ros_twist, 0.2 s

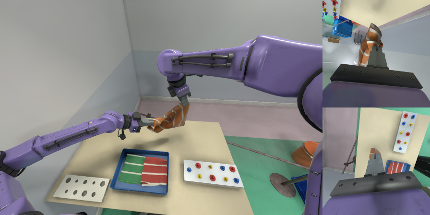R 516 -85 1201, 12 -36 -93, -95 -31 0, 2. L 494 82 1069, 41 -77 -50, 88 48 -1, 3. Base. Head 3 44. Camera 132 5 1535, 72 4 -70, 5 -100 0

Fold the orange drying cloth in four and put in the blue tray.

right_twist: {linear: {x: 0.000, y: 0.000, z: 0.000}, angular: {x: 0.00, y: 0.00, z: 0.00}}
right_gripper: {position: 0.000}
left_twist: {linear: {x: 0.002, y: 0.001, z: 0.000}, angular: {x: 0.00, y: 0.00, z: 0.00}}
left_gripper: {position: 0.001}
cmd_vel: {linear: {x: 0.000, y: 0.000}, angular: {z: 0.00}}
head: {pan: 0.00, tilt: 0.00}
